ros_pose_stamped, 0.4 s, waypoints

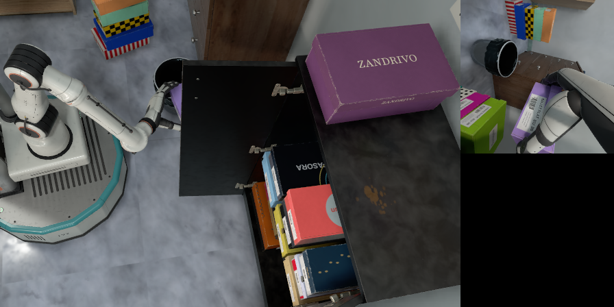R 576 -48 498, 89 4 -45, -4 100 0, 136, tips 23 -16 173, 31 155 173, 6 154 175, -18 160 165, -39 148 145. Base. Camera 325 -847 1983, 23 35 -91, 94 -32 12
pose: {position: {x: 0.5763, y: -0.0478, z: 0.4975}, orientation: {x: -0.018, y: 0.852, z: 0.012, w: 0.523}}
gripper: {position: 0.1363}
thumb: {thumb_x: 0.0226, thumb_y: -0.0161, thumb_z: 0.1735}
index: {index_x: 0.0307, index_y: 0.1551, index_z: 0.1729}
middle: {middle_x: 0.0060, middle_y: 0.1536, middle_z: 0.1748}
ring: {ring_x: -0.0182, ring_y: 0.1601, ring_z: 0.1655}
little: {little_x: -0.0391, little_y: 0.1481, little_z: 0.1447}
base: {forward: 0.0000, left: 0.0000, turn_left: 0.000}

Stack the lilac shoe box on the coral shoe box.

pose: {position: {x: 0.4784, y: -0.0437, z: 0.5181}, orientation: {x: -0.122, y: 0.841, z: 0.075, w: 0.521}}
gripper: {position: 0.1343}
thumb: {thumb_x: 0.0146, thumb_y: 0.0109, thumb_z: 0.1755}
index: {index_x: 0.0291, index_y: 0.1257, index_z: 0.1799}
middle: {middle_x: 0.0055, middle_y: 0.1433, middle_z: 0.1761}
ring: {ring_x: -0.0162, ring_y: 0.1521, ring_z: 0.1685}
little: {little_x: -0.0382, little_y: 0.1482, little_z: 0.1451}
base: {forward: 0.0002, left: 0.0001, turn_left: 0.000}
